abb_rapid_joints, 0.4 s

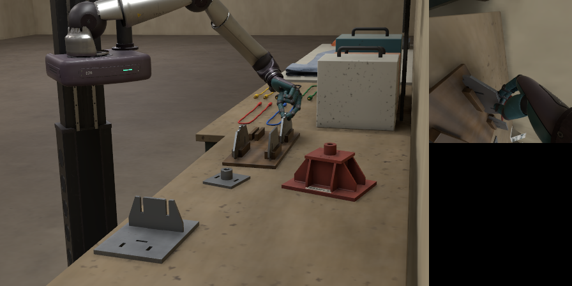R joints -78 79 18 55 96 -71 -111, 268 591 91, 51 -49 -71, 69 72 0, 1, tips 15 37 124, 24 53 126, 6 53 126, -9 40 58, -21 40 53. Torso joints 850. Base. Camera 1930 -482 521, -87 42 -26, 44 90 -2
MoveAbsJ [-78.5,79.3,18.1,54.7,96.2,-71.4,-111.3], vmax, fine, tool0;
g_MoveTo 0.8;
Set_thumb [15.4,37.2,124.4];
Set_index [23.8,53.3,125.7];
Set_middle [6.1,52.8,125.6];
Set_ring [-9.4,40.5,57.9];
Set_little [-21.1,39.6,52.7];
Set_torso [850.2];
Set_base [0.0,0.0,0.0];

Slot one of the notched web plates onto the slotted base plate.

MoveAbsJ [-77.5,74.0,19.4,57.8,96.9,-73.1,-113.3], vmax, fine, tool0;
g_MoveTo 0.0;
Set_thumb [16.9,56.5,117.3];
Set_index [21.5,43.8,121.9];
Set_middle [5.3,42.6,120.4];
Set_ring [-10.4,41.7,56.7];
Set_little [-20.8,40.0,52.2];
Set_base [0.1,0.0,0.0];
